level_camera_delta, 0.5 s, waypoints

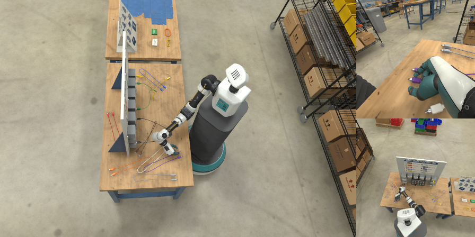R 226 1935 700, 67 72 20, 29 0 -96, 16, tips 15 25 124, 15 68 126, 6 44 74, -10 40 66, -21 39 60. Base. Camera 1968, 11 88 45, 99 -12 0

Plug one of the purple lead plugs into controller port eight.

R499500494501496501499t500500500i500500500m500500500r500500499l500500500 B500500500
